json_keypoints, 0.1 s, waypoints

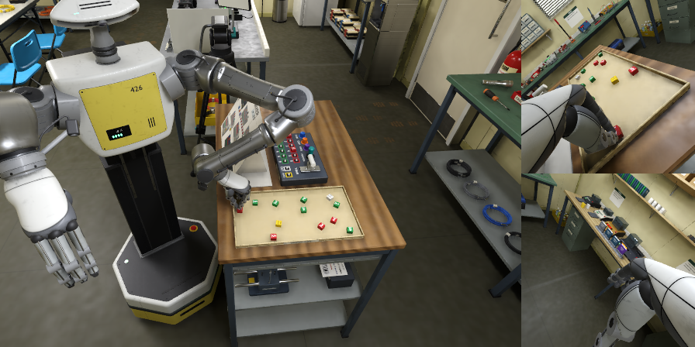R 605 -224 423, 0 0 -100, 100 0 0, 104, tips 9 -10 133, 25 112 135, 7 113 135, -11 113 131. L 389 226 33, 0 0 -100, -59 -80 0, 0, tips 17 -42 135, 19 -54 135, 7 -47 74, -11 -45 66. Base. Camera 1033 -152 899, -59 43 -69, 57 82 3
{"right": {"points": [605.7, -224.4, 542.7, 543.6, -224.3, 422.9, 667.3, -224.3, 422.6], "thumb": [8.8, -10.0, 133.1], "index": [24.9, 112.2, 134.9], "middle": [6.5, 112.7, 135.3], "ring": [-11.4, 113.1, 131.3]}, "left": {"points": [389.3, 225.7, 153.3, 383.4, 218.1, 33.3, 395.3, 234.2, 33.3], "thumb": [17.1, -41.8, 134.6], "index": [18.5, -53.8, 134.8], "middle": [7.0, -47.5, 74.0], "ring": [-10.8, -44.5, 65.7]}, "base": [0.0, 0.0, 0.000]}

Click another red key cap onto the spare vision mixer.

{"right": {"points": [606.2, -224.0, 542.5, 544.2, -224.0, 422.6, 667.9, -224.0, 422.4]}, "left": {"points": [394.0, 231.0, 151.2, 388.0, 223.4, 31.2, 399.8, 239.5, 31.3], "thumb": [18.1, -47.4, 133.1], "index": [19.3, -51.8, 133.8], "middle": [6.9, -47.4, 73.8], "ring": [-10.8, -43.6, 66.3]}, "base": [-0.2, 0.5, -0.001]}
